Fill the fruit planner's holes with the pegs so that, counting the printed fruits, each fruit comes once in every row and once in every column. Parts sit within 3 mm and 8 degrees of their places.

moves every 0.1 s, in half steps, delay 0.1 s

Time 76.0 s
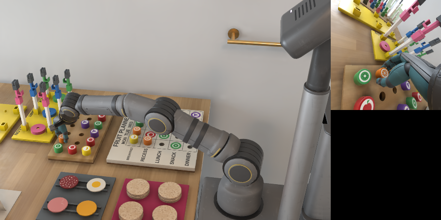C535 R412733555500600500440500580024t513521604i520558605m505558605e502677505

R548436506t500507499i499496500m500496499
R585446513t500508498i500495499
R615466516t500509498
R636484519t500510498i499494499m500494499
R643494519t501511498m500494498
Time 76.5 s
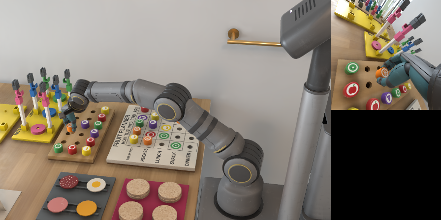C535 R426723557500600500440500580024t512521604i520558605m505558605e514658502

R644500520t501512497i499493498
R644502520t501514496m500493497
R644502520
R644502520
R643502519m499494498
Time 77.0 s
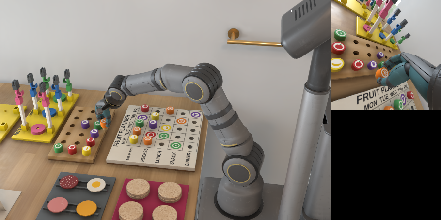C535 R455722561499600500440500580023t512521604i520557605m506557605e534644499

R643502519498502499500
R643500519
R642500521
R640500520
R640500520501502498500
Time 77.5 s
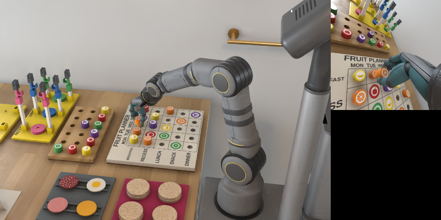C535 R485723565499600500441500581023t512521604i520557605m505557605e551639494

R640500520
R642500521
R642504521
R634510521
R612526517
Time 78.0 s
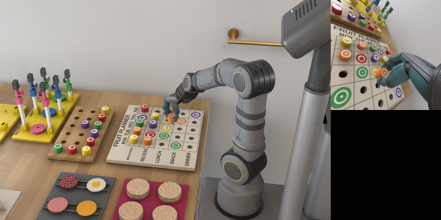C535 R514723570499600500442499581023t512521604i520557605m505557605e562638488

R585542513500500497500
R548546509
R522540504
R506528502
hold
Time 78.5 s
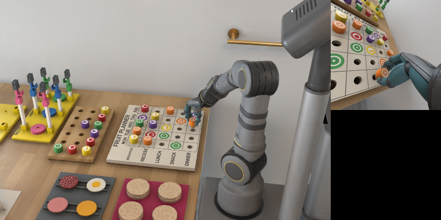C535 R528730571500600500442500581023t512521604i520557605m505557605e561638490

R499508502
hold
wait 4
R497500500
R496500499
hold
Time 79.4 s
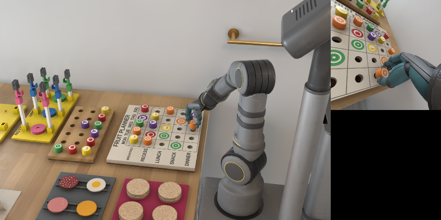C535 R528732572500600500442500581023t512521604i520557605m505557605e560638491

hold
hold
R499500502
R499504502
R496506502
R497510500
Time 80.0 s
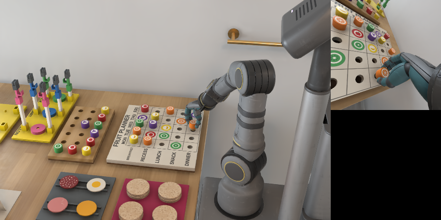C535 R528732572500600500442500581023t512521604i520557605m505557605e560638491

R497512500
R497516500
R497516500
R497516500
R500514500t502511498i499494499
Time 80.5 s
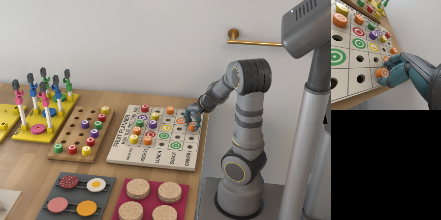C535 R528735572500600500442500581023t512521604i520557605m505557605e558638493

Rt501505499i500498499m500498499
Rt500499500i500501500m500501500
hold
Rt500498500i500502500m500502500
Rt500498500i500502500m500502500
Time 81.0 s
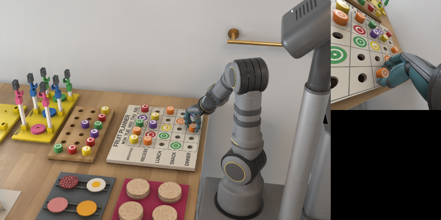C535 R528736572500600500442500581026t512520604i520559605m505559605e557638494

Rt500495500i500505500m500505500
Rt500494500i500506500m500506500
hold
hold
R497480500
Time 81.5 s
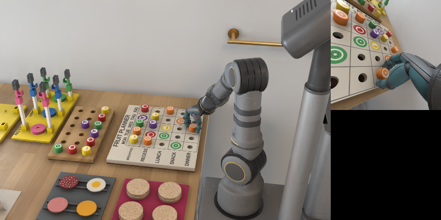C535 R528736572500600500442500581038t512514604i520565605m505565605e557638494

R494462501
R479440502m501501500
R458434503
R421446506500500500500
R391464509
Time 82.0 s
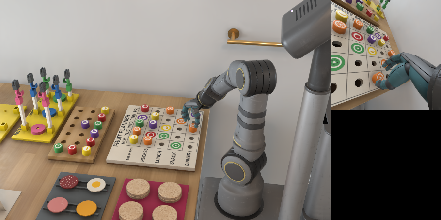C535 R524727572500600500442500581040t512513604i520565605m506566605e561638490

R370484507
R361494509
R360498508499498502500
R360498508
R361498506
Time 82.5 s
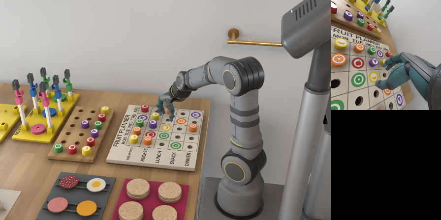C535 R498724573501600499441501581040t512513604i520565605m506566605e549639496

R361500506
R361500506502498501500
R361500509
R361500509
R362500507
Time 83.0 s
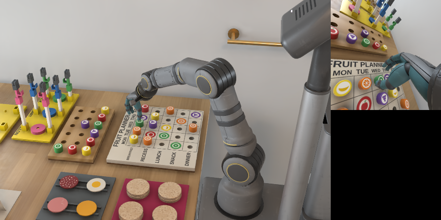C535 R469724575500600499440501580040t512513604i520565605m506566605e531646501

R365504507
R375508507
R399518505
R426526505
R459526502
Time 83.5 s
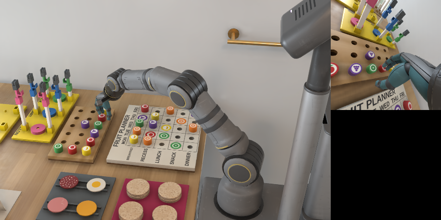C535 R444726576501600500440501580040t512513604i520565605m506566605e515658505

R482522501
hold
hold
R500500500500498500500
hold
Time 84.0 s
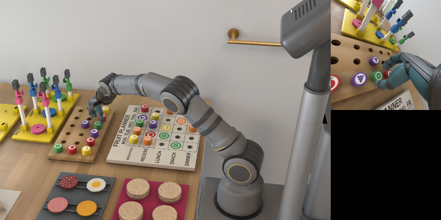C535 R440729576500600500440500580040t512513604i520565605m506566605e513660506

hold
hold
R502512501t500502500i500499500m500499500
R502524501t501506500i499497500m500497500
R502534501t500501500i500499500m500499500
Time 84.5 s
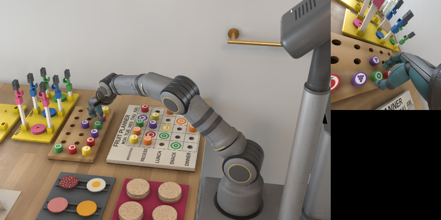C535 R440731576500600500440500580037t513515604i520565605m506565605e513661506

R502534501t501506500i500497500m500497500
R500528500t500501500i500498500
R500518500t500504500i500495500m500495500
Rt500504500i500496500m500495500
Ri500496500m500495500
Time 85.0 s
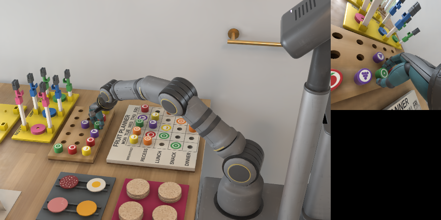C535 R440736576500600500440500580028t513519604i520560605m506560605e512662507

Rt500501500i500496500m500495500
Ri499500500m499500500
R500492500t500506499i500499500m500499500
R500484500t501512497i499497499m500497498
R500466500t501514497i499494499m500494498
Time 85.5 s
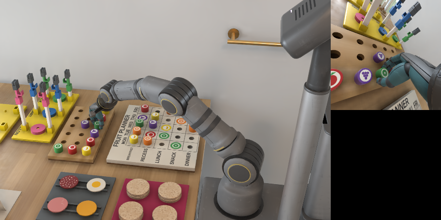C535 R440735576500600500440500580024t513521604i520559605m506558605e512662506

R504454501
R520440503i500493498m500493498
R546436505
R581448508500502500500
R610466510t501513497
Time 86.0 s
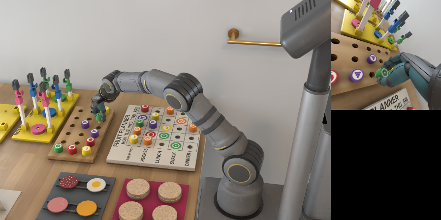C535 R446724577500600500440500580023t513522604i520558605m506558605e518655505

R629484511
R636494512
R639498511
R639500511
R639500511498502499500
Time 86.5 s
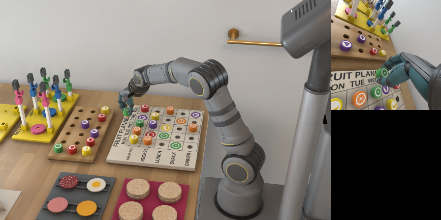C535 R474722579499600500440500580023t513522604i521558605m506558605e535644502

R639500511
R638500513
R638500513
R638500513
R636502512
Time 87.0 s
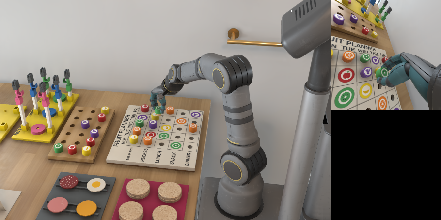C535 R502722582499600500441500581023t513522604i521558605m506558605e549640499

R636506512501502498500
R630512513
R610526510
R581540508
R546544505
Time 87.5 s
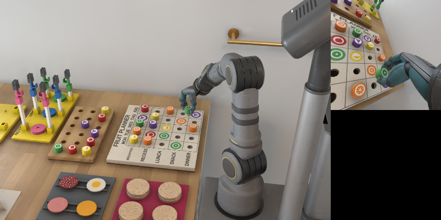C535 R527726584499600500442499581023t513522604i521558605m506558605e555639498

R520540503
R504528501
R500516500
R498508499
hold
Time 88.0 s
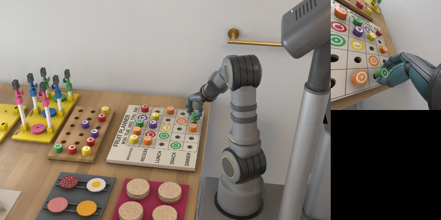C535 R530732584500600500442500581023t513522604i521558605m506558605e554640501

hold
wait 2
R499502502
R500506500
R500510500
R498512499
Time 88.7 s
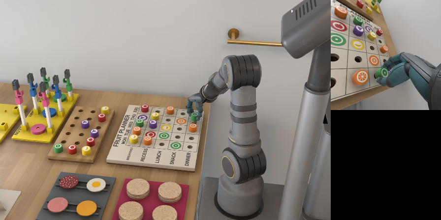C535 R530733584500600500442500581023t513522604i521558605m506558605e554640501

R498514499
R498514499
R500516500
R499514502t501511497i499495499m499495498
R499510502t500505499i499498500m500498500
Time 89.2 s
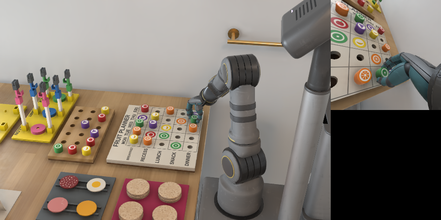C535 R530736584500600500442500581023t513522604i521558605m506558605e553640503

Rt500499500i500501500m500501500
Rt500499500
Rt500498500i500502500m500502500
Rt500498500i500502500m500502500
Rt500495500i500504500m500505500
Rt500493500i500506500m500506500
hold
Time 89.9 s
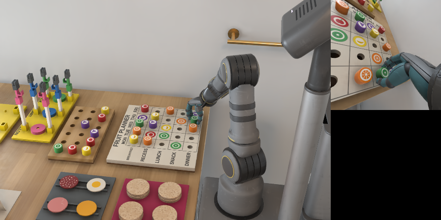C535 R530736584500600500442500581032t513517605i520562605m506562605e553641504

hold
Rt500499500
R500492500
R500476500
R491456498
R469438494
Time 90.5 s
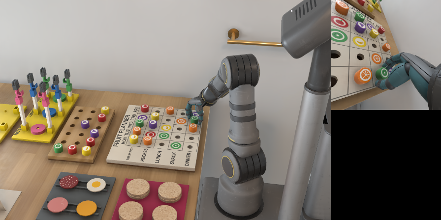C535 R530734584500600500442500581040t513513605i520566605m506566605e554640502

R440438487
R404452478
R378470473
R362486471
R356494470499498502500
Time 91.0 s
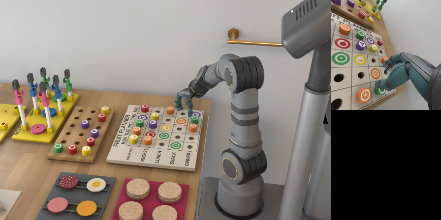C535 R515724581500600500442500581040t513513605i520566605m506566605e553639496

R354498468
R354500468
R356500470
R356500470
R357500468
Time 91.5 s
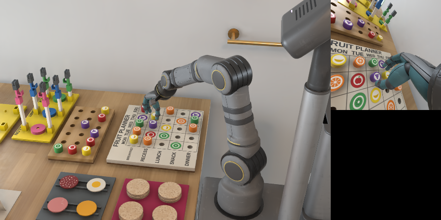C535 R485724574500600500441500580040t513513605i520566605m506566605e542641499

R355498467502498501500
R357500468
R358500469
R363504470
R374510471
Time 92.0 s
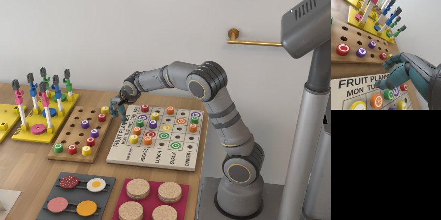C535 R456724568500600500440500580040t513513605i520566605m506566605e526649500

R400522477
R431528486
R463526492
R484518498
hold
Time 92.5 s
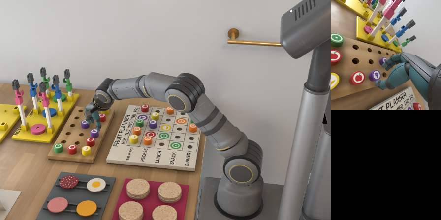C535 R439728564500600500440500580040t513513605i520566605m506566605e516656500

R500504500
hold
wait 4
R502500501
hold
hold
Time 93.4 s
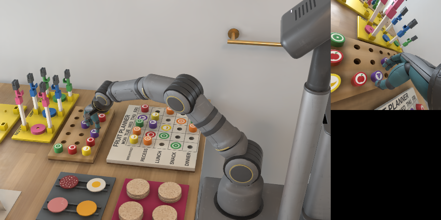C535 R439729564500600500440500580040t513513605i520566605m506566605e516656500

hold
R502510501t500502500i500499500m500499500
R502522501t500506499i499497500m500497499
R502532501t500502500i500498500m500498500
R502534501t500504500i500498500m500498500
R502528501t500501500i500498500
R500518500t500504500i500495500m500495500
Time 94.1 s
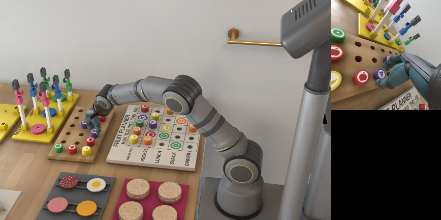C535 R439734564500600500440500580034t513517604i520563605m506563605e514657500

R500508500t500504500
Rt500504500i500496500m500495500
Rt500504500i500496500m500495500
Rt500499500i500501500m500495500
R500492500t500503500i500499500m500499500
R500484500t500509498i499497499m499498499
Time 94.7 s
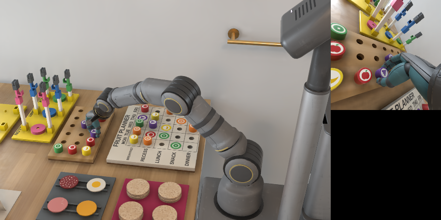C535 R439736564500600500440500580026t513519605i520559605m506557606e514658500

R500468500t501511497i499495499
R504454501t500508498i499497499
R520440500t501508498i500496499m500496498
R543438500
R576448499t501509498i500494499m500495498
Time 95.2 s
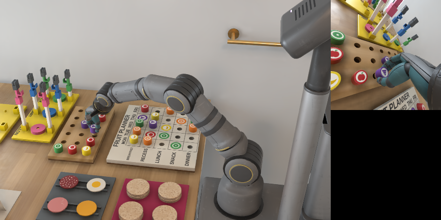C535 R440728564499600500440500580024t513522604i520559605m505558605e518653499

R604466498i499494499
R625484496t500510498
R631494495498502499500t501511498i499494499m500495499
R634498495t501513497i499493498m500494498
R632500497i499492498
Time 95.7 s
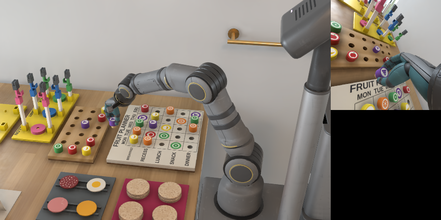C535 R463722563499600500440499580023t513522604i520558605m505557605e536643495

R635500496
R634500495m500494498
R634500495
R634500495498502499500
R632504497
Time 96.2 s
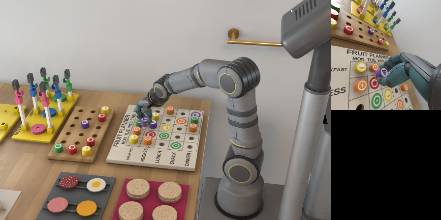C535 R490722562499600500441500581023t513522604i520558605m505557605e556638491

R625512496
R602528497
R574540498
R540544500
R517538500
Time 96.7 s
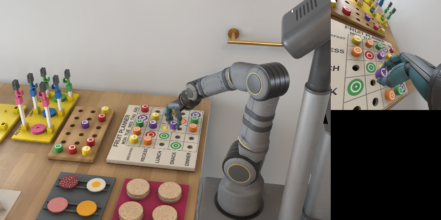C535 R513727561499600500441500581023t513522604i520558605m505557605e568638487

R504526501
R500516503
R499508502
hold
hold
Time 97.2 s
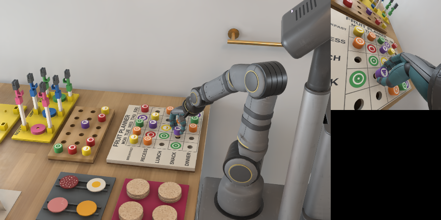C535 R514731561500600499441500581023t513522604i520558605m505557605e566638489

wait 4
R497500500
hold
hold
R499502502
R498504499
R498508499
R498512499
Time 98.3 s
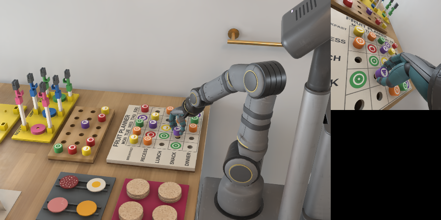C535 R514732561500600500441500581023t513522604i520558605m505557605e566638489

R499514502
R499514502
R499514502
R500516500
R498514499t501508498i499495499m500496499
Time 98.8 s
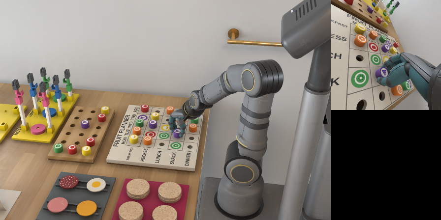C535 R514735561500600499441500581023t513522604i520558605m505557605e564638491

R499508502t500501500i500499500m500499500
R499502502t500499500i500501500m500501500
Rt500499500i500502500m500502500
Rt500499500i500502500m500502500
Rt500498500i500503500m500503500
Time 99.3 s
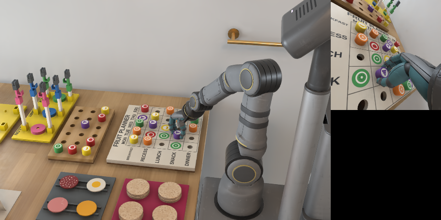C535 R514736561500600499441500581027t512520604i520560605m505559605e564638492

Rt500492500i500507500m500507500
Rt500493500i500505500
hold
R498498499
R498486499
